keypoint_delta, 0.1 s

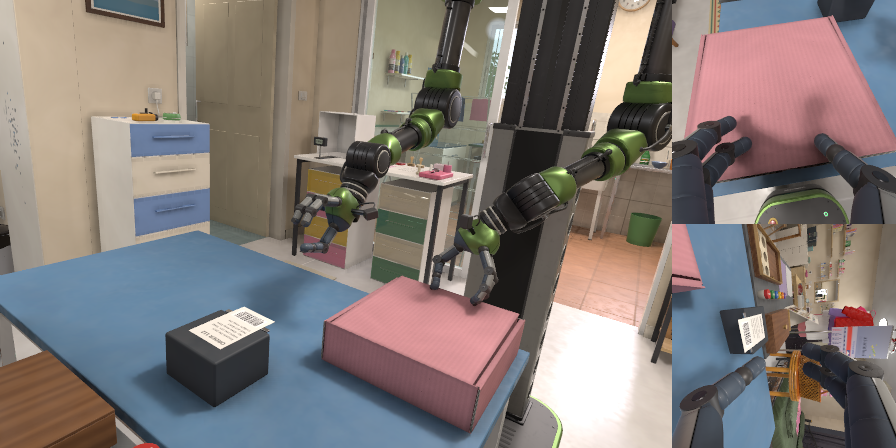R -38 239 750, -57 24 -79, -15 -97 -20, 39, tips 0 -29 145, 12 28 147, -12 28 147. L 258 334 766, -42 78 -46, -65 10 75, 76, tips 0 42 145, 12 -59 147, -12 -42 146. Base. Camera 1188, 2 28 96, 100 -8 0

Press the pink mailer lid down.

R500500500501504501499496499t500500500i500500500m500500500 L500506501504500497498501503t500499499i500500500m500500500 B500500500
